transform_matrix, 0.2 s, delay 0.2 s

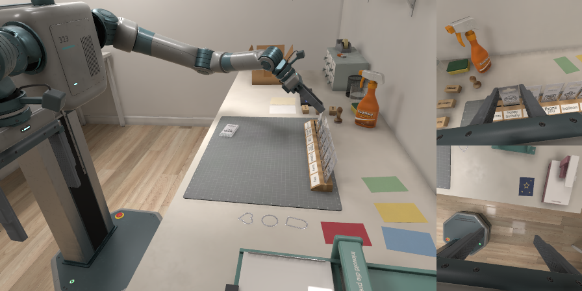R 366 -507 242, 0 0 -100, 0 -100 0, 128. L 895 259 128, 72 -2 -69, 2 -100 6, 53. Base. Camera 773 -828 564, -22 84 -49, 97 22 -7
right matrix: 1.000 0.001 -0.003 0.366 0.001 -1.000 0.003 -0.507 -0.003 -0.003 -1.000 0.242; gripper: 0.128
left matrix: 0.695 0.024 0.719 0.895 0.060 -0.998 -0.025 0.259 0.717 0.061 -0.695 0.128; gripper: 0.053
base: 0.000 0.000 0.000

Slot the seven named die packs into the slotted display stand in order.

right matrix: 1.000 0.001 -0.002 0.366 0.001 -1.000 0.002 -0.507 -0.002 -0.002 -1.000 0.242
left matrix: 0.694 0.024 0.720 0.893 0.050 -0.999 -0.015 0.258 0.718 0.046 -0.694 0.118; gripper: 0.047
